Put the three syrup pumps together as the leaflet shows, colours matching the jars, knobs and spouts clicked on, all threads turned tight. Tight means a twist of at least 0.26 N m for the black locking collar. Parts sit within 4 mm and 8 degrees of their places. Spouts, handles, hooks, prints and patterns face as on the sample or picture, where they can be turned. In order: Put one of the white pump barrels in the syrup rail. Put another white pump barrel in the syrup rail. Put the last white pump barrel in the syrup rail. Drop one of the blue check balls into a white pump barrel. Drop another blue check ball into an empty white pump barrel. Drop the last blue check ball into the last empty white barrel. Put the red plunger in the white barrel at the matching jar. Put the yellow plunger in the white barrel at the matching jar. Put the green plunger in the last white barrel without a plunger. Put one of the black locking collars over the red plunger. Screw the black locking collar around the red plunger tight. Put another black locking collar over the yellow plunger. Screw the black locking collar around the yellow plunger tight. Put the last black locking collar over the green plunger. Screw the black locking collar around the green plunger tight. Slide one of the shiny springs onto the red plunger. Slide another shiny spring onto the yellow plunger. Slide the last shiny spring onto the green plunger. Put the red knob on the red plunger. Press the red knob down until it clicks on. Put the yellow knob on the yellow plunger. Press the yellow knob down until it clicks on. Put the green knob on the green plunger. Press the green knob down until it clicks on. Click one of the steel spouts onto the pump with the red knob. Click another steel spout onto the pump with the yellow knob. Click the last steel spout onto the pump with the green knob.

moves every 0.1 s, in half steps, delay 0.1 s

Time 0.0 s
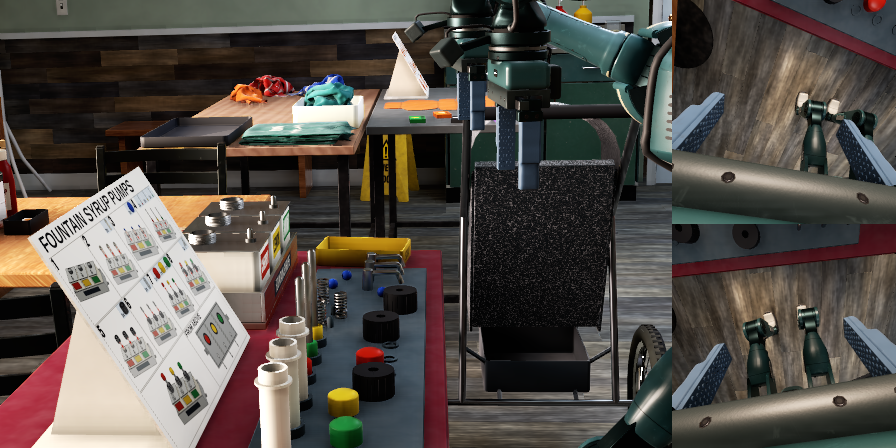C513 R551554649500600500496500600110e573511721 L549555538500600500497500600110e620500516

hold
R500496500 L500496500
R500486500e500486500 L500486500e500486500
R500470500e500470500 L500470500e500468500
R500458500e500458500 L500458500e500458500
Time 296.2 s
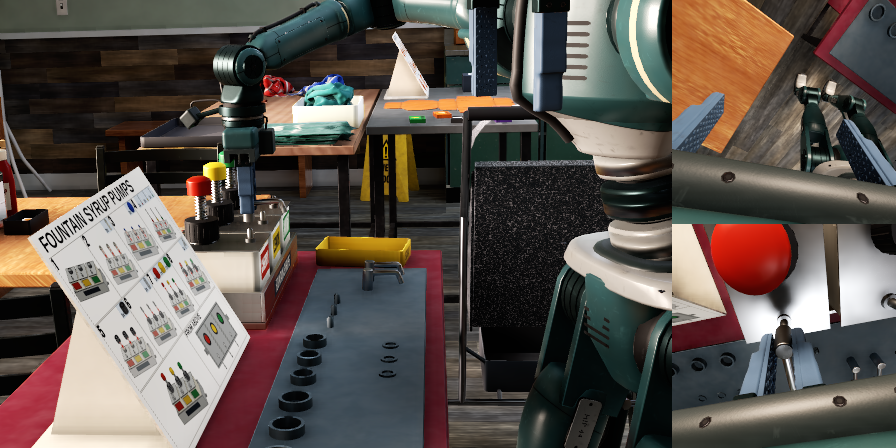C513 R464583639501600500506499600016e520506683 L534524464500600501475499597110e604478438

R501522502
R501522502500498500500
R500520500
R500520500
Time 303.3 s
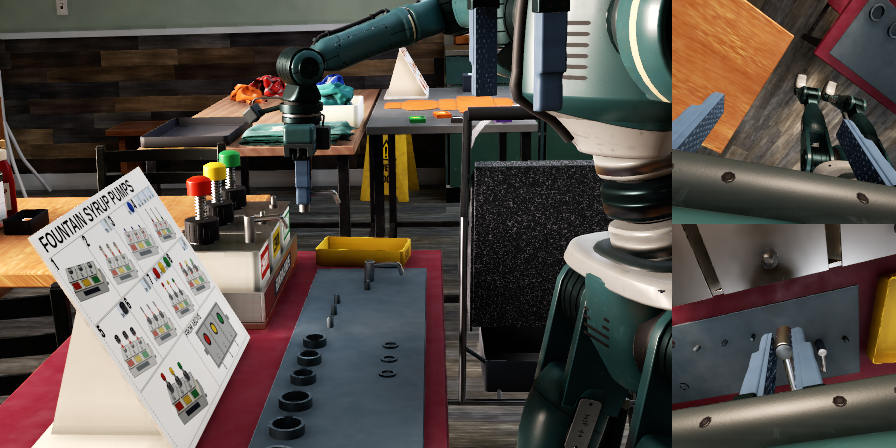C513 R480584667500600500508500600016e546511694 L534524464500600500475500597110e604478438

R434494508499500498500
R459506505
R482506504
hold
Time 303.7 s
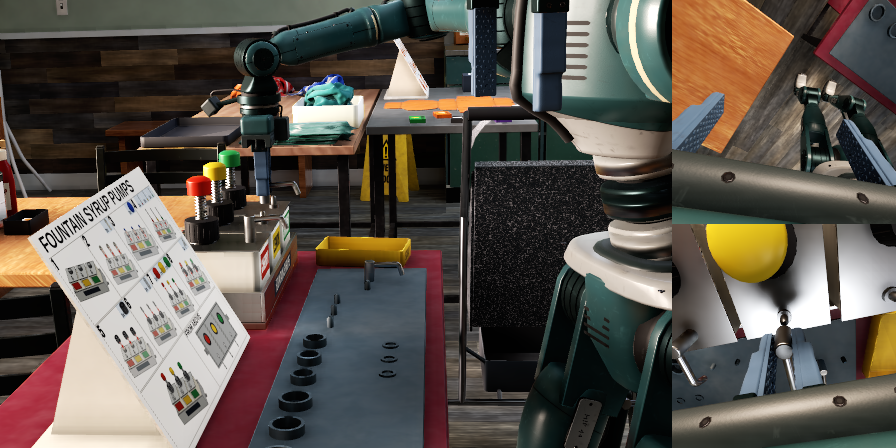C513 R467583668501600500507500600016e537512691 L534524464500600501475500597110e604478438

R500500500
hold
R500502500
R500510500500498500500
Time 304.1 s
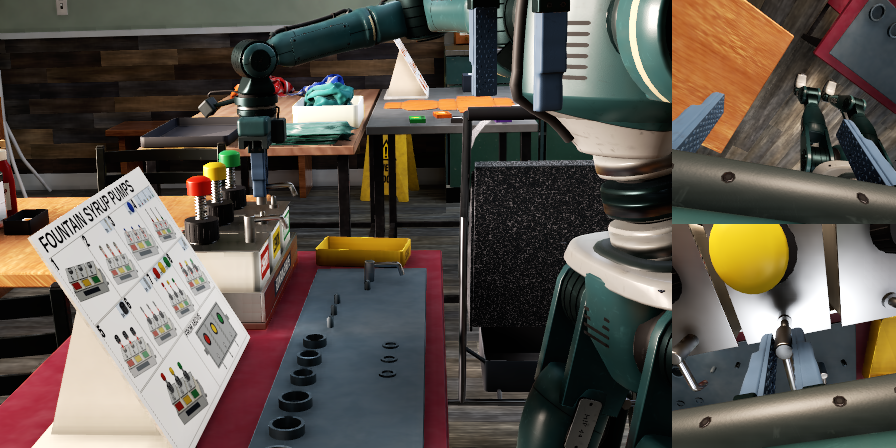C513 R467583668501600500507500600016e537512691 L534524464500600501475499597110e604478438

R503520501501498502500
R501524502501498502500
R500524500
R500524500
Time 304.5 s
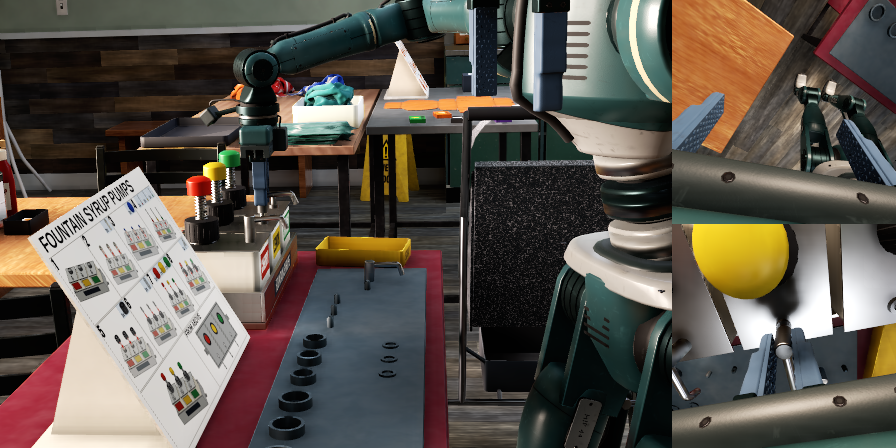C513 R467588668500600500506500600016e536513691 L534524464500600501475499597110e604478438

R500524500
R500522500
R500532500
R500540500
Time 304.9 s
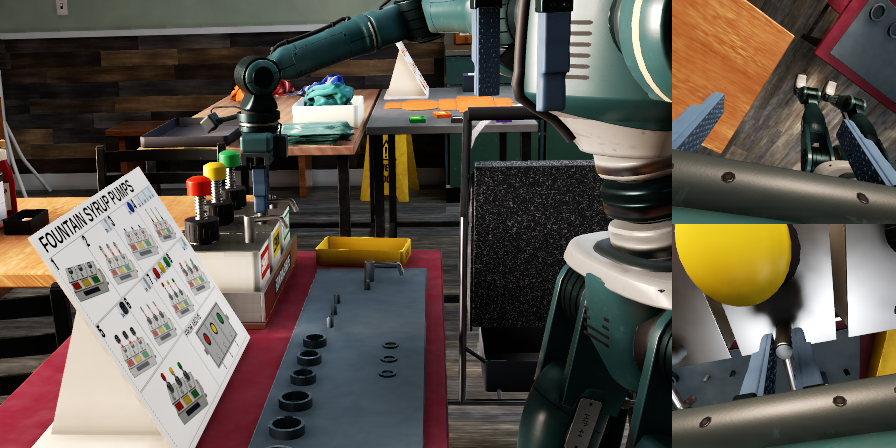C513 R467589668499600500506500600016e536513691 L535524463500600501475499597110e604478438

R503546501
R503546501
hold
hold
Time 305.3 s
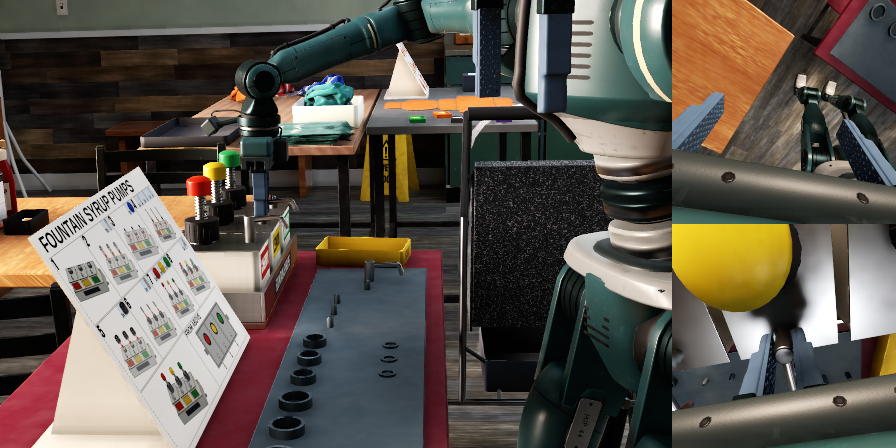C513 R467591668498600500506500600016e535513691 L535524463500600501475499597110e604478438

hold
R502526499
R502518499
R502510499
R502504499500500496510
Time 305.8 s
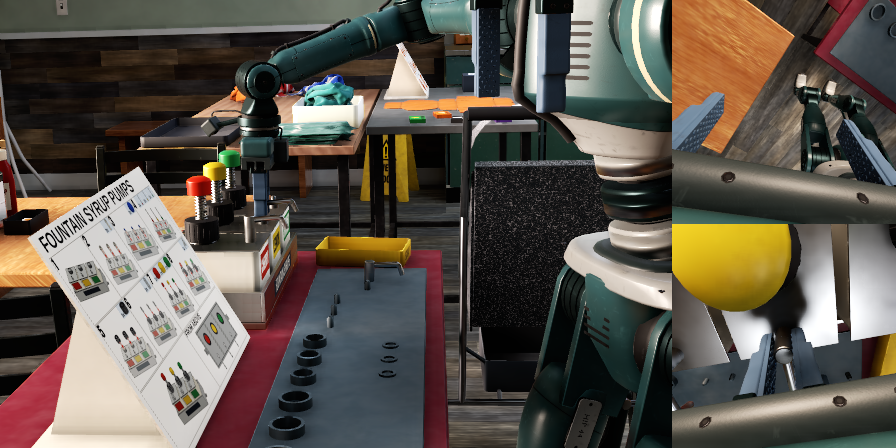C513 R467591668498600500506500600016e536513691 L535524464500600501475499597110e604478438

R502502499
hold
hold
R500496500
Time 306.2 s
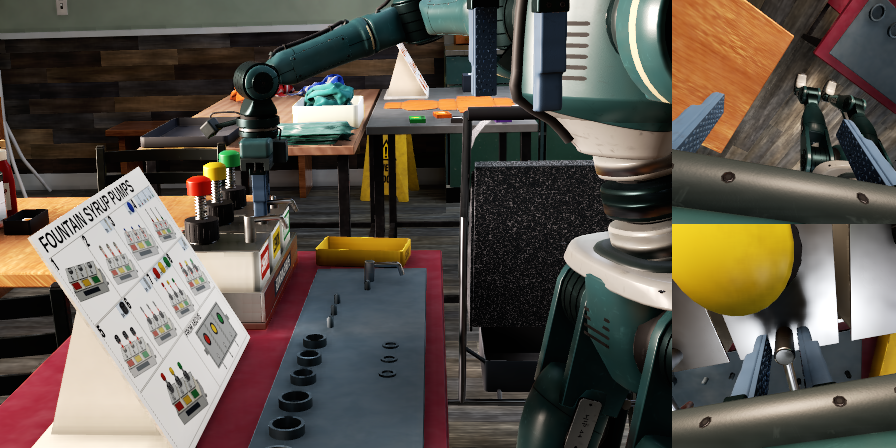C513 R467591668500600500506500600026e535513691 L534524464500600501475499597110e604478438

R500484500
R502468499
R513444500
R529428502498500501504
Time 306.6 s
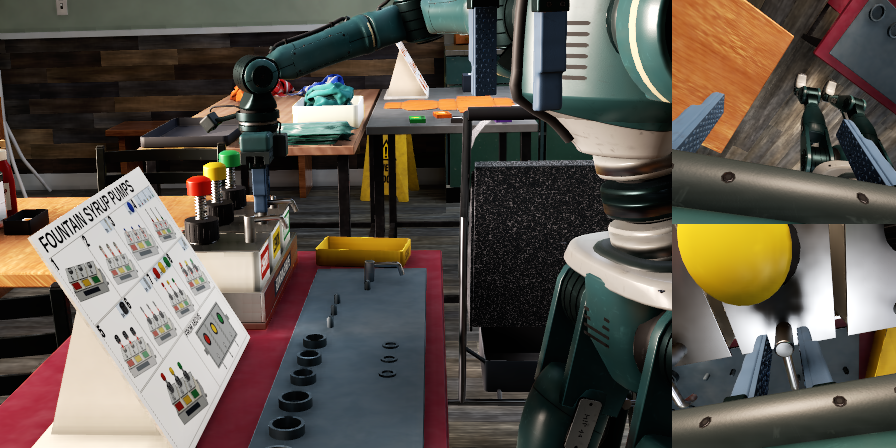C513 R468586668500600500506500600026e538512692 L534524464500600500475500597110e604478438

R560444505
R584472507500500500500e584498518 Le500500500
R593504510e590502513
R592528512e586500508
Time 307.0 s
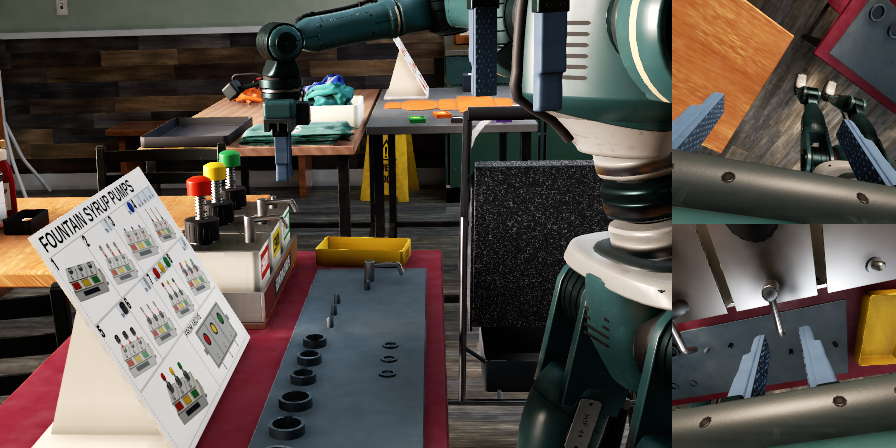C513 R482576670499600500506500600030e555511696 L534524464500600501475499597110e604478438

R585548515e574494502
R574562515e559494499
R566572516e546492498
R559578516e531492497
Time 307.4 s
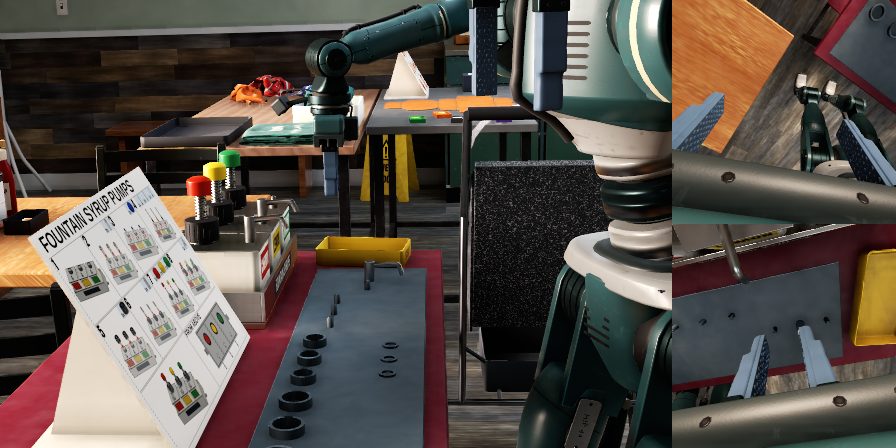C513 R500588673500600500506500600030e569510696 L534524464500600501475499597110e604478438

R552582513e515496499
R542580510
R526564507
R511542502
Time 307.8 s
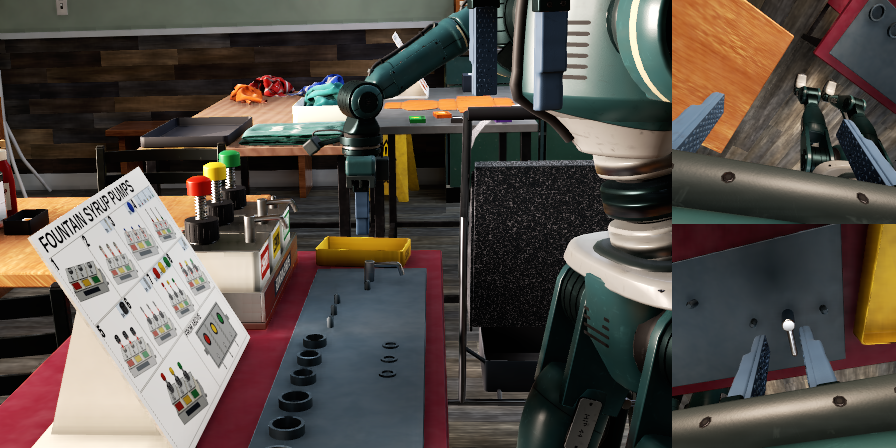C513 R510605676500600500506500600030e570509696 L534524464500600501475499597110e604478438

R502520499
hold
R500500500
hold
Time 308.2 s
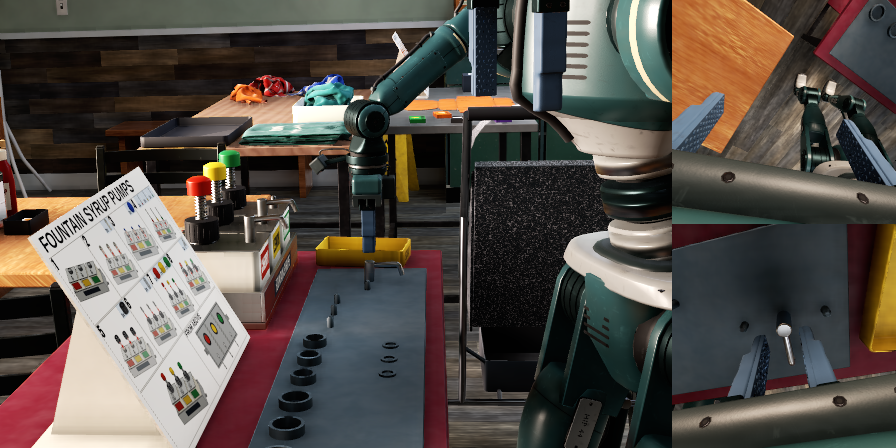C513 R511609676500600500507500600030e568509696 L534524464500600501475499597110e604478438

R500502500500502500500
R500508500501504502500
R500518500501506504500
R500532500500504504500
R498540501500502504500
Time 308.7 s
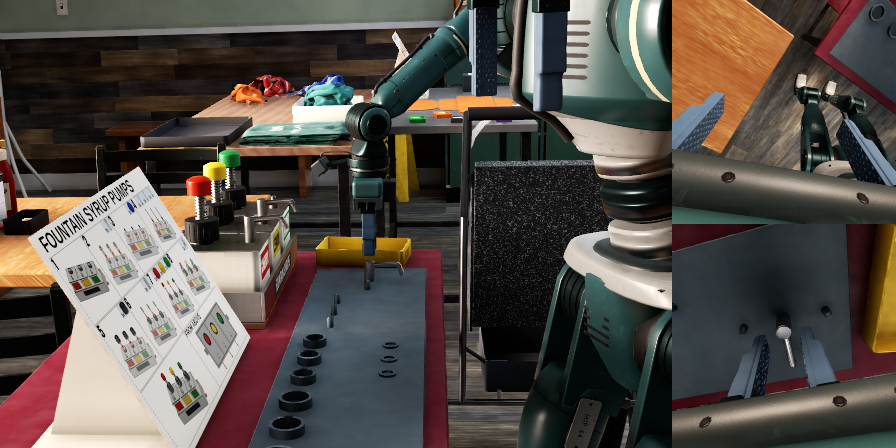C513 R511612676498600500510500600030e566510696 L534524464500600501475499597110e604478438

R498536501
R500528500500500500470
R500514500
R500504500500502500500
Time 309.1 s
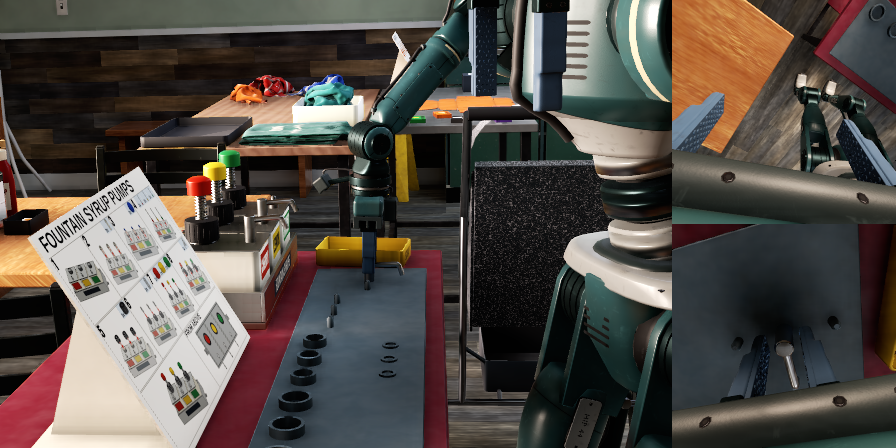C513 R511619676497600500510500599025e561510696 L534524464500600501475499597110e604478438

Re493494498
hold
hold
hold
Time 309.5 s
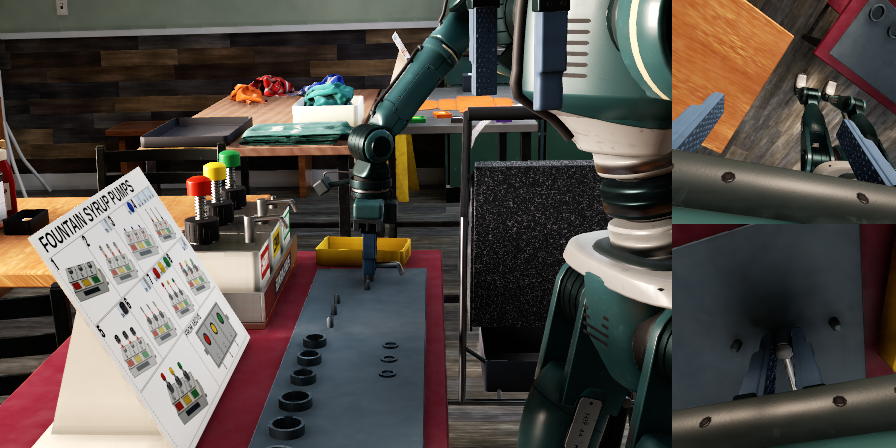C513 R510619676497600500511500599016e560510696 L534524464500600500475499597110e604478438

hold
hold
R498484501
R494464502
R480438510
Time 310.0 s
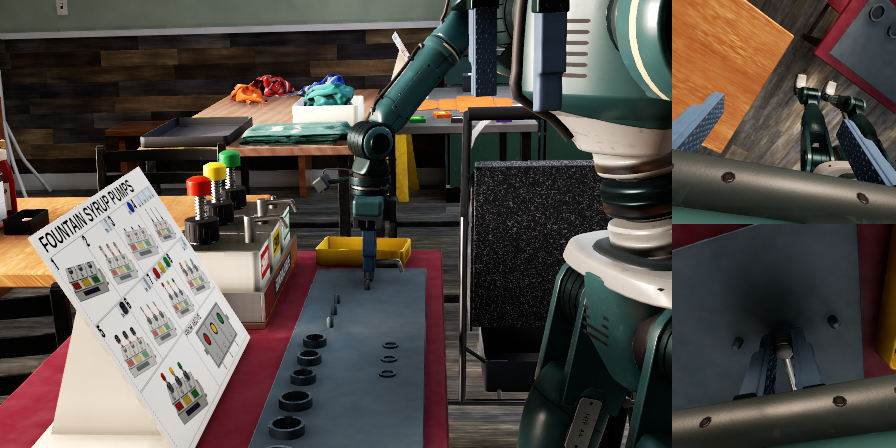C513 R510616676497600500511501599016e563509696 L534524464500600501475499597110e604478438

R463420520502498499500
R455416528e516498498
R444420534499500498500e502508499
R437426537499500498500
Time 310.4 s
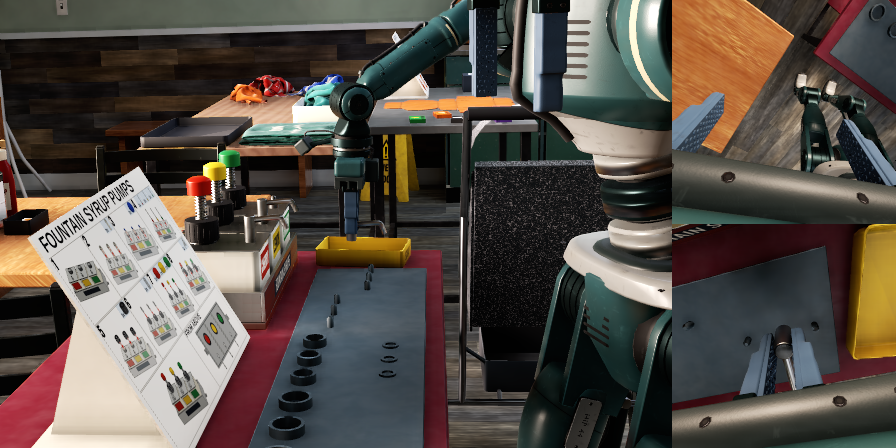C513 R500598682498600500510500599016e567508696 L534524464500600501475499597110e604478438

R431434539499498498500
R426442543
R423450544501500497500
R420462547501500497500
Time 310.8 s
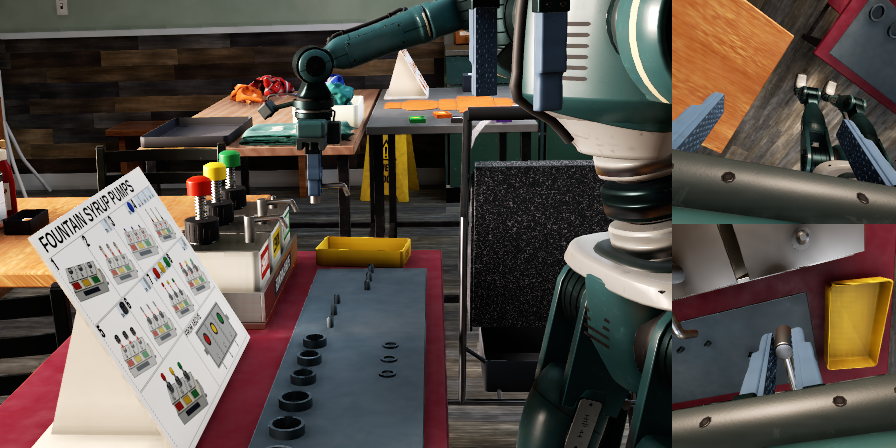C513 R484585691500600500509500600016e557510696 L534524464500600501475499597110e604478438

R421476545
R439494536
R462506523
R483508513
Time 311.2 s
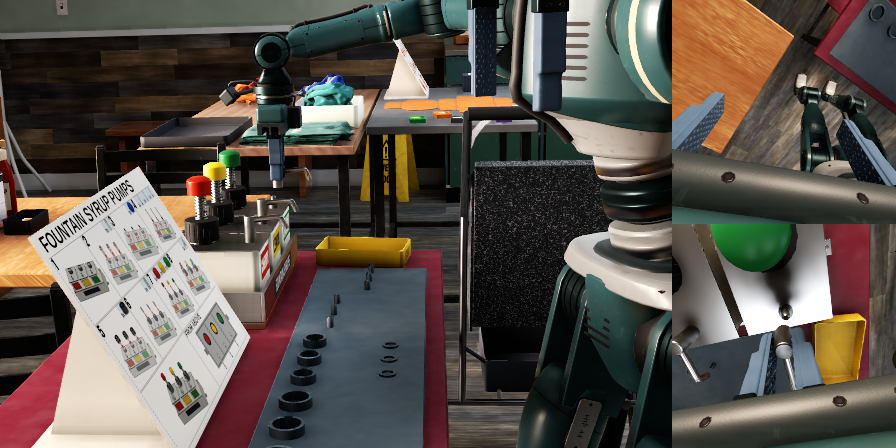C513 R471582698500600500509500600016e544512694 L534524464500600501475499597110e604478438

R495504504500498500500
hold
hold
R501510497500504500500
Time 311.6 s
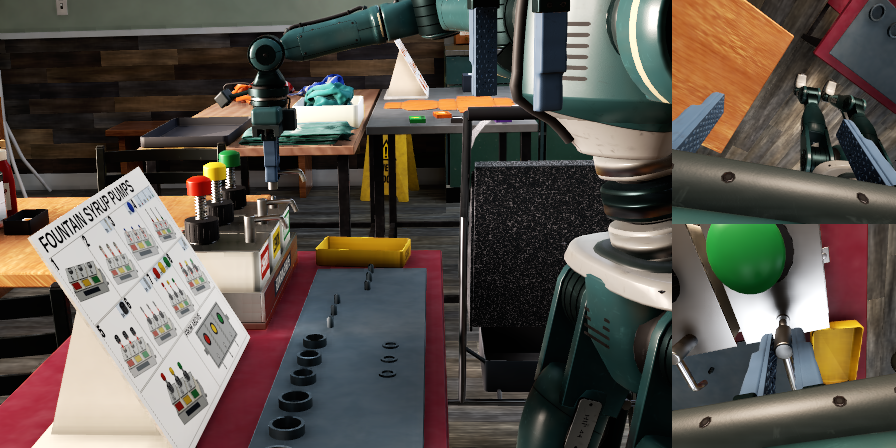C513 R470583699500600500508500600016e543512693 L534524464500600501475499597110e604478438

R501520497500506500500
R502524499
R500524500
R500522500
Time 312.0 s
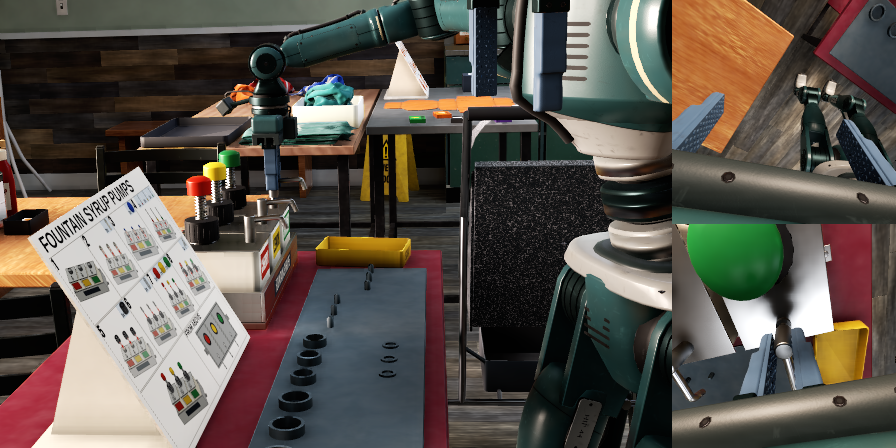C513 R470588698500600499511501599016e542512693 L534524464500600501475499597110e604478438

R500522500
R503524501
R503528501
R503536501
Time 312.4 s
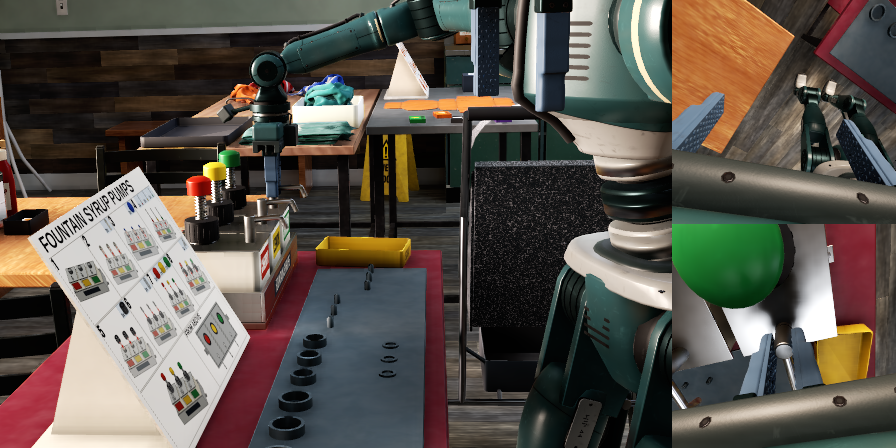C513 R470589698499600500511500599016e542512693 L535524463500600501475499597110e604478438

R503544501
hold
hold
hold
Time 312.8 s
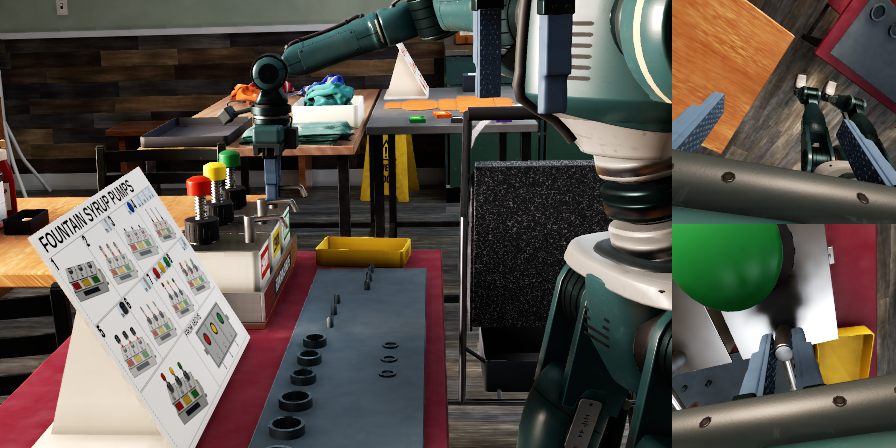C513 R470591698499600500511500599016e541512693 L535525463500600501475499597110e604478438

R503536501
hold
R502534499
R502526499
R502518499
R502510499
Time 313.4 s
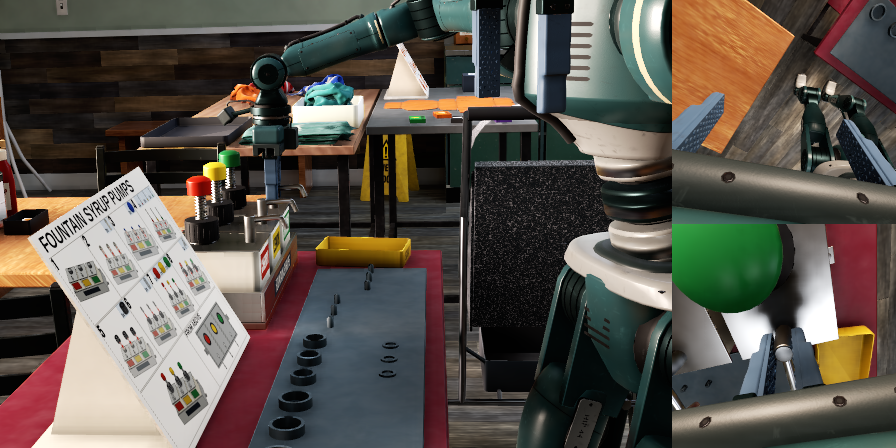C513 R470591698499600500511500599016e542512693 L535524463500600501475499597110e604478438

R502502499501500497510
R502500499
hold
hold
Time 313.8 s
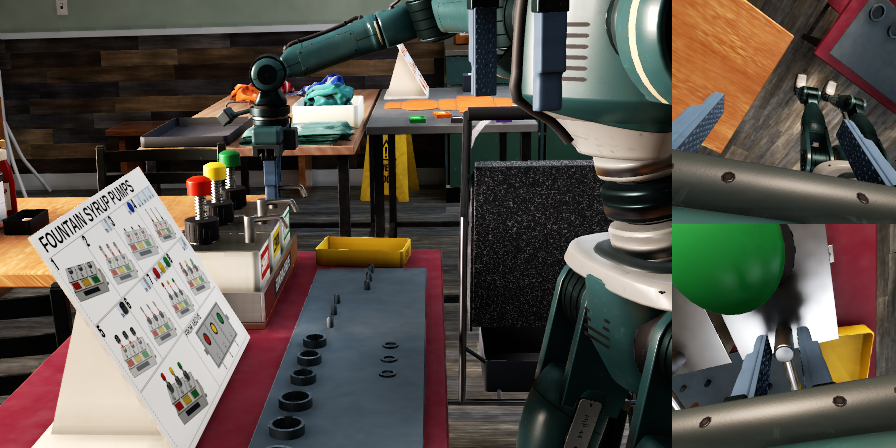C513 R470591698500600500511500599026e542512693 L534524464500600501475499597110e604478438

R500498500
R500486500
R500468500
R502440495
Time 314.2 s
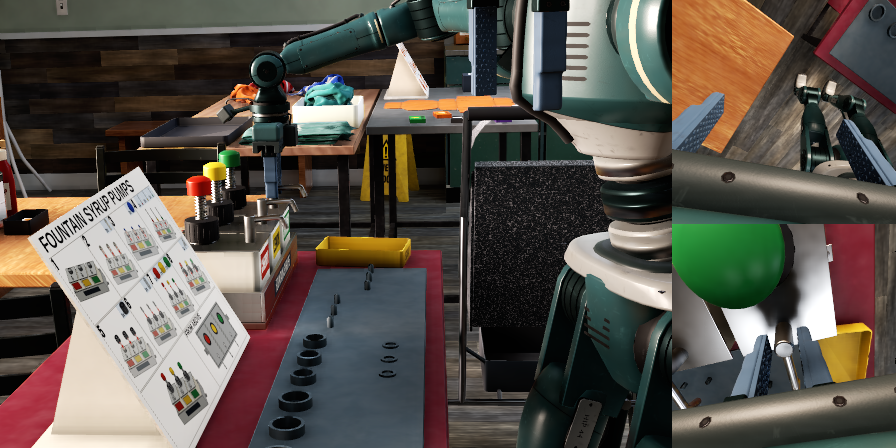C513 R470587698500600500511500599026e543512693 L534524464500600500475500597110e604478438

R505420485498498501540
R508416469500498500540
R513420455499500498540
R515426443499500498540
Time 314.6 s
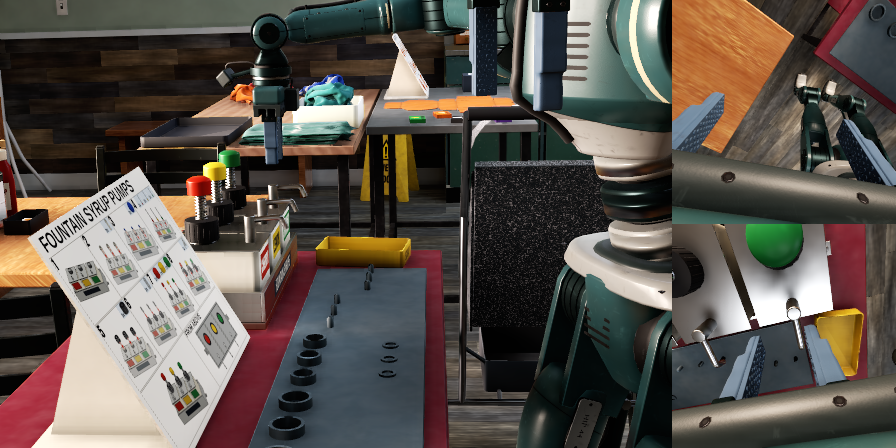C513 R472569692500600500511500599049e548510694 L534524464500600500475500597110e604478438

R517430436500498500540
R519436431500498500540e507506502 Le500498500
R522442428499500498540
R521450424499500498534
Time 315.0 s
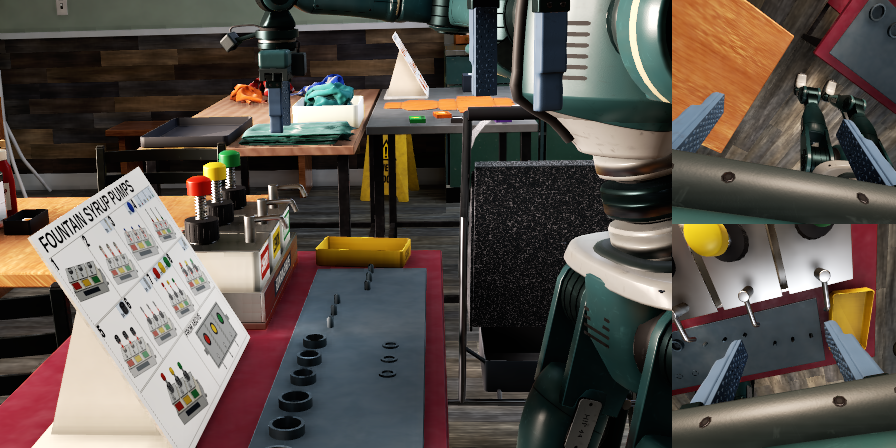C513 R477554677500600501510499600085e549511695 L534524464500600500475500597110e604478438

R521462424
R516480441
R511498462498498501500
R504504482
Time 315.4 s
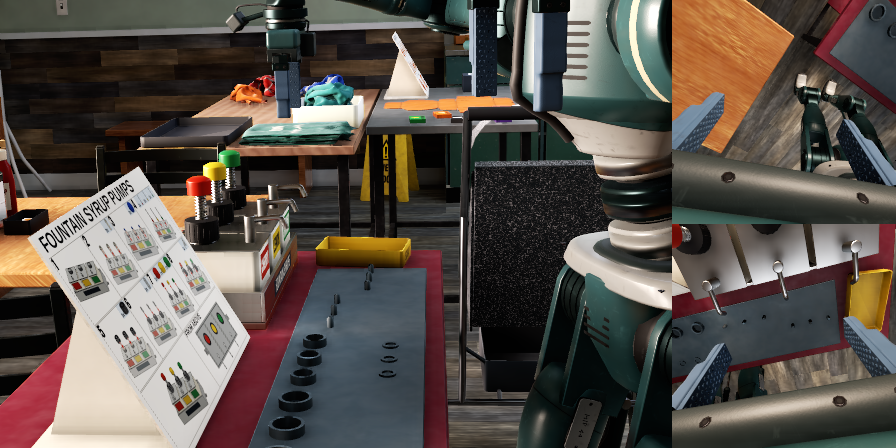C513 R481549665500600501509499600110e548511695 L534524464500600501475499597110e604478438

hold
hold
hold
hold
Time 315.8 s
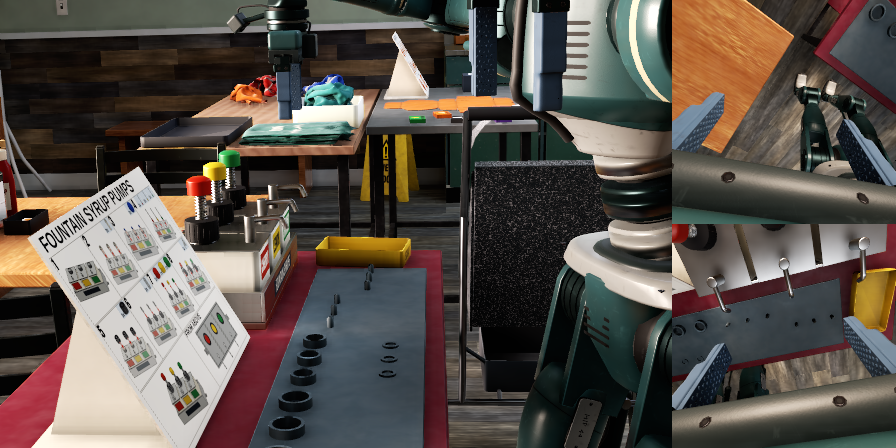C513 R481549664500600500509500600110e548511695 L534524464500600501475499597110e604478438

hold
hold
hold
hold
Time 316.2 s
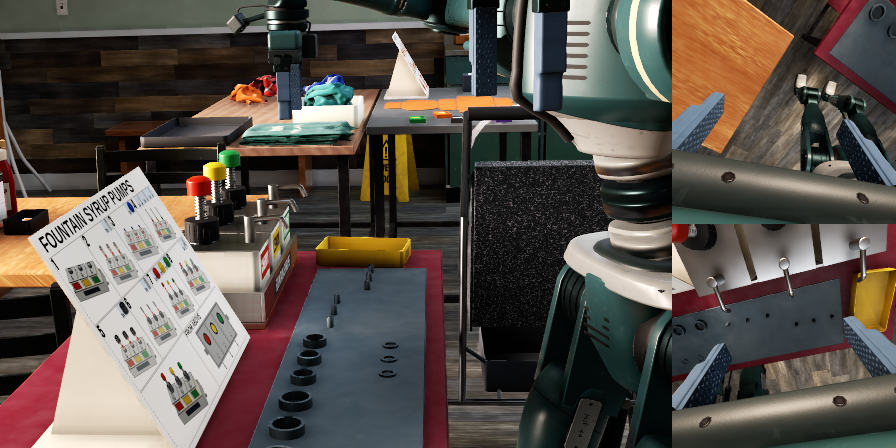C513 R481549664500600500509500600110e548511695 L534524464500600501475499597110e604478438

hold
hold
hold
hold
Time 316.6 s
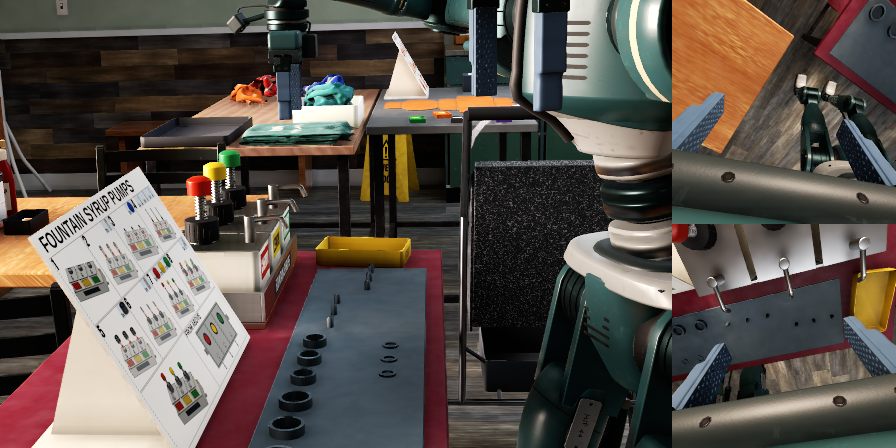C513 R481549664500600500509500600110e548511695 L534524464500600501475499597110e604478438

done
